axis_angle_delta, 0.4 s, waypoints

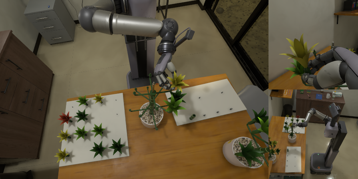R 607 25 384, 72 38 -58, 47 -88 0, 5, tips 14 29 104, 20 47 106, 5 47 105, -8 36 47. Base. Camera 826 -106 807, -48 -1 -88, 13 99 -9

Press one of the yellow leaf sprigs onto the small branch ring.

position: 0.2 -0.1 1.7; rotation: 1.00 -0.01 0.10 0.3; gripper: 0.0; thumb: -0.1 0.9 -0.3; index: -0.1 -0.7 -0.3; middle: 0.0 -0.3 -0.1; ring: 0.0 -0.1 0.1
base: 0.0 0.0 0.0
